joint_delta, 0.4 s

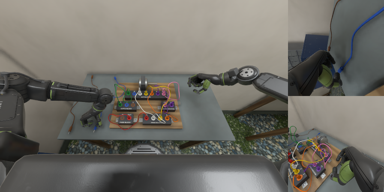R joints 80 79 -95 104 128 -42 -10, 429 -263 152, -25 54 -80, 91 40 -1, 12, tips 17 28 106, 17 66 108, 6 44 74, -10 41 66, -21 39 60. L joints 82 44 -122 111 87 -104 143, 255 292 18, -64 -1 -77, -8 -99 8, 18, tips 17 -24 106, 17 -71 108, 6 -43 74, -10 -40 66, -22 -39 60. Torso joints 430. Base. Head 0 56. Camera 93 -1 587, 56 0 -83, 0 -100 0

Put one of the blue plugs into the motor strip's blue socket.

R500500500500500500500501t499499500i499500500m500500500r500500500l500500500 L507504503508506493501501t500500501i500501500m500500500r500500499l501500499 B500500500 E500499
